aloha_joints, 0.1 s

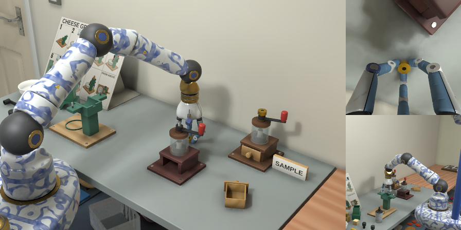R joints 11 55 -35 77 34 59 -130, 538 -298 875, 0 0 -100, 22 98 0, 22, tips 0 -17 146, 17 10 146, -17 10 146. Torso joints 538. Base. Camera -769 -728 1708, 82 31 -47, 35 -94 0
[0.198, 0.959, -0.616, 1.336, 0.586, 1.027, -2.265, 0.16, 0.000, -0.017, 0.146, 0.017, 0.010, 0.146, -0.017, 0.010, 0.146, 0.538, 0.000, 0.000, 0.000]

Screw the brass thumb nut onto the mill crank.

[0.197, 0.956, -0.616, 1.336, 0.585, 1.030, -2.264, 0.05, 0.000, -0.003, 0.139, -0.001, -0.001, 0.136, 0.001, -0.001, 0.136, 0.538, 0.000, 0.000, 0.000]
